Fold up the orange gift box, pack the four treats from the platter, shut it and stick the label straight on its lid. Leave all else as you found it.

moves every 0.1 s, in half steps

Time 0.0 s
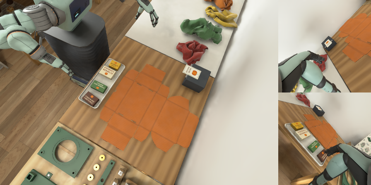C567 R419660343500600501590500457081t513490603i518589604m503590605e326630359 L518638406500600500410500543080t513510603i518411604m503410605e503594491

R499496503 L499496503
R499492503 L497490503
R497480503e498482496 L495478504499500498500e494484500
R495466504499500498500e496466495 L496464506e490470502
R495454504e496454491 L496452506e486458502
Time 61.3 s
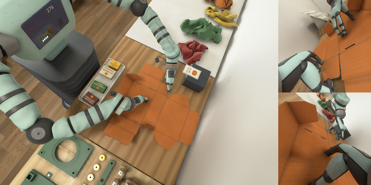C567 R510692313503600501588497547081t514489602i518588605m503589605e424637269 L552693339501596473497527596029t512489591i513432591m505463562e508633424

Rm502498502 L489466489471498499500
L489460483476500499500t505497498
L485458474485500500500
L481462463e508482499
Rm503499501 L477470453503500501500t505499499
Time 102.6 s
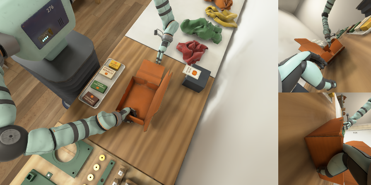C567 R504690292553581476544498590009t511525605i518546604m504547605e422606257 L540684378486587452525550583045t512492605i517434605m503435604e512605444

Rt502514496i499494498m500497499 L489494479504500498500i500493500m500492502
L488482477i501492500m500490502
Rt503513496i500497499 L490480480500500500500i501493500m500490502
L491482482496500502500i501494500m500491501
Rt502511497i500498499 L491482482494502502500m500492501
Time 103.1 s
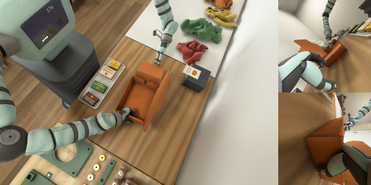C567 R504690292553581475544498590006t511527604i518544604m503546604e422607257 L538680374486586451524551583054t513493605i518426605m503428605e512602444

Rt502510498m500500499 L491482482494502502500
Ri500499500 L490482480494500502500
Rt502510498 L490484480496500502500i499502500e503492490
Rt502509498m500500501 L487488473494500502500i499503500
Rt502508498 L484494461490500502500m501497500
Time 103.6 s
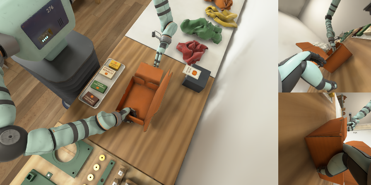C567 R504690292553581475544498590007t511526605i518544604m503546604e422607257 L536676368485583446523556580055t512494604i518427605m503425606e512601443

Rt502507498i499500500m500501501 L481494454486502503500i500502500m501498500
Rt502506498i500501500 L476492447484502504500m500499500
Rt502504499i500501500 L476488445484500504500m500503500
Rt502503499m500501500 L476486447483500505500
Rt502506499i500498500m500500499 L477484449483500505500m500503499
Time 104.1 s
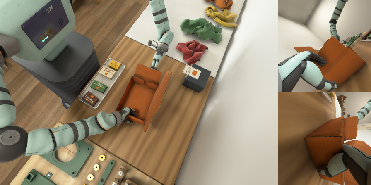C567 R504690292553581476544498590008t511526604i518546605m503548605e422607257 L530674354481573434521569570054t513494605i518428605m504427606e513607439

Rt502508498i500497499m500499499 L478486451485500506500m500502499
Rt502510497i500495498m500498499 L479490453491500504500
L480494456m499500500e503506471
Rm500499500 L482500460504500498500
Rt502510497 L482506460513500495500i500497500
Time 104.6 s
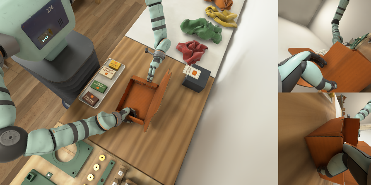C567 R504690292553581476544498590006t511527604i518545604m503546604e421607257 L525673341480570432520571567051t512494605i517431605m503428605e514610433

Rt502511497m500499500 L483510464525500492500i500496500
L486514471537500489500m501500500
L488514477542500487500
L491514484544500486500m501499501
L493512488544500486500i500501500m500499501
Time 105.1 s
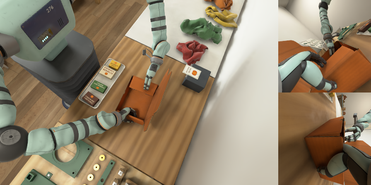C567 R504690292553581475545499589006t511527604i518544604m503546604e422607257 L522678336488591461526541588054t512494605i517427605m504428605e515599422

Rt502510498 L495510489546500486500
L497506493536500488500
Rt502509498i499497499
Rt502508498i499498500
Rt502506499i500499500
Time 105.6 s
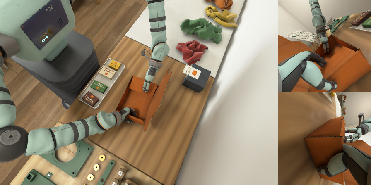C567 R504690292553581475545499589006t511527605i517545605m503546604e422606257 L522679335494598480528521594054t513494605i517428605m504427605e513588410

Rt502504499m500501500 L500500500m500501500
Rt502504499i500501500 L499500498504500498500t500497500i500503500m500504500
Rt502503499 L498506496511500491500t500495500i500505500m500505500
L500510496517500482500t500499500m499500500
Rt501504499 L499512498518500480500t500501500i500505500m500499500
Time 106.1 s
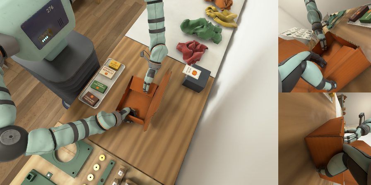C567 R504690292553581475545498590008t512526605i517546605m503547604e422607257 L523681335503599488529510595050t513493605i518431605m503429605e511586406

Rt502507498i500498499m500499500 L498514501518500480500t500492500m500503500
Rt502509498i500497499 L497514503516500481500
Rt502510498i500497499 L497514503514498481500i500503500
Rt502510497i500497499m500498499 L497516503512498482500t500494499i500505499m500504499
L499514503512498482500t501494499i500505499m500504499
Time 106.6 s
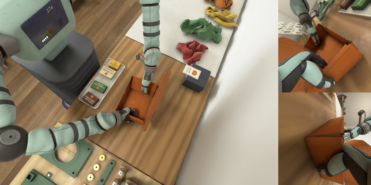C567 R504690292553581475545499589006t512527604i518545604m503547604e422606257 L523685336521598502528492596038t512486604i517437605m504434605e508582399

Rt502508498i500498500m500499500 L497514503512498482500i500505500
Rt502507498i500499499 L497512503512498482500t501494500i500504500m500503500
L498510501510498483500t501493499i500504500m500503500
Rt502506499i500499500m501500500 L498506501508498484500t501492499i500505499m500504500
Ri500499500 L498506501504498488500t501490499i500506500m500504500
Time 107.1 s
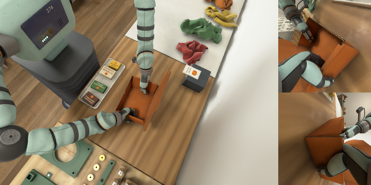C567 R504690292553581475545499589007t512527605i518546605m504547605e422606257 L523687337536593511524479595029t513482604i517442604m504439605e505580392

Rt502507498 L496504502499500492500t501490498i500506499
L496502502494502496500t501489498i500505499m500503499
Rt502505499i499500500m499500500 L498502501492502501500t502489498i500505498
L498500501490504502500t502487497i500507498m500504499
Rt502506499 L499498503488504503500t502486497i500507498
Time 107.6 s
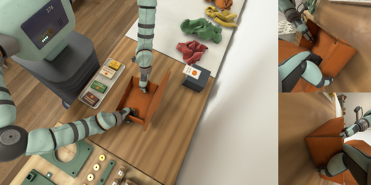C567 R504690292553581475545498590008t512526605i517546605m503547605e422607257 L523688338537593504526485595023t512479603i518445604m504443604e509584399

Ri501500500 L500496504487504505500t503485497i500508499m500503500
Rt501505499 L500496504487506505500t503484496i499509498m500503500
Rm500501500 L500496504487506505500t503483495i499511497m500504499
Rt501504499 L500496504487504505500t503482495i499512496m500505499
Ri500501500 L500496504486504503500t503481495i500513496
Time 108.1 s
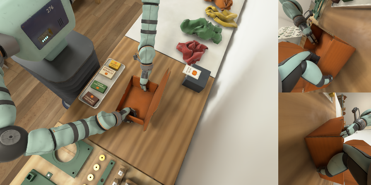C567 R504690292553581475544498590008t511526605i518546605m503548605e422607257 L523687339533594492530497595017t513476603i517446605m504446604e513590411

L500496504486504503500t503481494i500514495m500505498
L500498506489504505500t503480493i500515495m500506498
Rt502507498i500498499m500499499 L502498504493504503500t503479493i499515495m500507498
Rt502508498i499497499 Lt503479493i499515495m500507498
Rt502509498 Lt502479492i499515494m500507497
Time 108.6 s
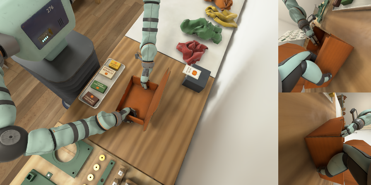C567 R504690292553581475544498590008t512526605i518546604m503547604e422607257 L524687340531594485533505594006t513470603i517453603m503451603e514595419

Rt502511497i500496499m500498500 L497496499498500501500t503478491i500514494m501507497
Rt502512497i500496499 Lt503478490m501505499
Ri500497499 Lt503477490i500513495
Rt502509497i500499499 L497498497498500496500t503475489i498514494m500506498
Rt501507498m501500500 L491500499496500484500t502480491i498511495m500504498
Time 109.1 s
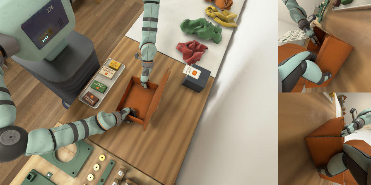C567 R504690292553581475544498590007t512527605i518545604m503546604e422607257 L524687340533593483533505594004t513470603i516454604m504452603e515596420

Rt501506498i500501500m500501500 L489502500494500474500t502483493i499508496
L491502499492500471500t503486495i502507498m500502499
Rt502508498i500499500 L493504499492502471500t503488496i500506498
Rt502510497i500497499m500499499 L494508500494502479500t502489496i500505498
Rt502512497i500496499 L496514500495500489500t502490497m500501499
